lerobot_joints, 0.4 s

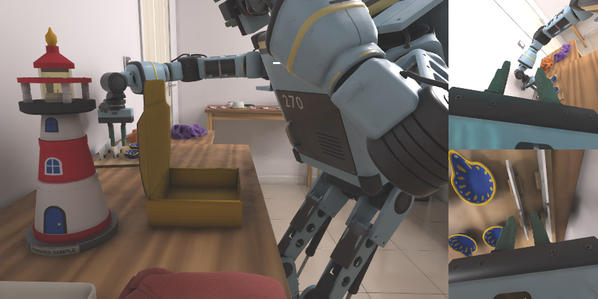R joints 113 50 -98 71 92 -80 124, 590 -409 49, 0 0 -100, 97 -23 0, 26. L joints 85 43 -31 131 114 -42 107, 365 42 423, 0 -100 1, -50 -1 -86, 44. Torso joints 412. Base. Camera 624 684 287, -36 -90 -25, -93 37 1
{"right_j1.pos": 113.3, "right_j2.pos": 50.5, "right_j3.pos": -97.7, "right_j4.pos": 71.5, "right_j5.pos": 91.7, "right_j6.pos": -80.0, "right_j7.pos": 124.2, "right_grip.pos": 24, "left_j1.pos": 85.0, "left_j2.pos": 43.3, "left_j3.pos": -31.5, "left_j4.pos": 131.4, "left_j5.pos": 113.6, "left_j6.pos": -41.9, "left_j7.pos": 107.0, "left_grip.pos": 40, "t1.pos": 412.5, "forward.pos": 0.0, "left.pos": 0.0, "turn_left.pos": 0.0}

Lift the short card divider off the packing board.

{"right_j1.pos": 112.0, "right_j2.pos": 50.2, "right_j3.pos": -97.6, "right_j4.pos": 70.9, "right_j5.pos": 91.3, "right_j6.pos": -78.8, "right_j7.pos": 124.0, "right_grip.pos": 24, "left_j1.pos": 84.9, "left_j2.pos": 43.4, "left_j3.pos": -31.4, "left_j4.pos": 131.3, "left_j5.pos": 113.7, "left_j6.pos": -42.0, "left_j7.pos": 106.8, "left_grip.pos": 40, "t1.pos": 412.6, "forward.pos": 0.0, "left.pos": 0.1, "turn_left.pos": 0.0}
